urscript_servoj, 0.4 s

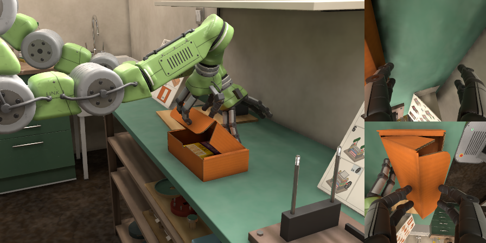R joints -7 4 74 36 76 -134 -118, 569 -32 161, 4 43 -90, -100 -6 -7, 53, tips 19 -34 146, 18 35 146, -18 34 147, -18 -34 146. L joints -14 43 11 46 36 -83 -134, 756 -24 86, 44 -31 -84, 90 22 39, 126, tips 18 74 146, 18 -73 147, -18 -74 147, -18 74 146. Torso joints 742. Base. Camera 144 -901 470, 38 87 -32, 92 -40 -1
servoj([-0.1203, 0.0751, 1.2833, 0.6257, 1.3281, -2.3469, -2.0639]) # right
rq_move(147) # right
set_thumb([0.019, -0.034, 0.146]) # right
set_index([0.018, 0.035, 0.146]) # right
set_middle([-0.018, 0.034, 0.147]) # right
set_ring([-0.018, -0.034, 0.146]) # right
servoj([-0.2469, 0.7566, 0.1950, 0.8078, 0.6290, -1.4513, -2.3456]) # left
rq_move(0) # left
set_thumb([0.018, 0.074, 0.146]) # left
set_index([0.018, -0.073, 0.147]) # left
set_middle([-0.018, -0.074, 0.147]) # left
set_ring([-0.018, 0.074, 0.146]) # left
set_torso([0.742])
set_base([0.000, 0.000, 0.0000])

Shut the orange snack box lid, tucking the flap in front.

servoj([-0.1470, 0.1114, 1.1809, 0.6817, 1.1955, -2.2557, -2.1441]) # right
rq_move(152) # right
set_thumb([0.018, -0.034, 0.147]) # right
set_index([0.018, 0.033, 0.147]) # right
servoj([-0.2473, 0.7589, 0.1934, 0.8055, 0.6281, -1.4493, -2.3451]) # left
set_thumb([0.018, 0.075, 0.146]) # left
set_index([0.018, -0.078, 0.145]) # left
set_middle([-0.018, -0.074, 0.146]) # left
set_base([0.000, 0.000, 0.0001])
